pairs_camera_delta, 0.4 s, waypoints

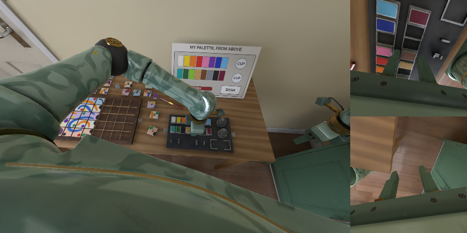R 492 84 494, 1 47 88, 93 -33 16, 44. L 87 59 592, 0 47 88, -7 88 -47, 37. Base. Camera 583, 0 -47 -88

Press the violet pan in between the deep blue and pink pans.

R: position x=+0 y=+0 z=+0 | L: position x=-17 y=-29 z=-15 rotation rx=+0.0 ry=-0.1 rz=+0.0 | base forward=+0 left=+0 turn_left=+0.0
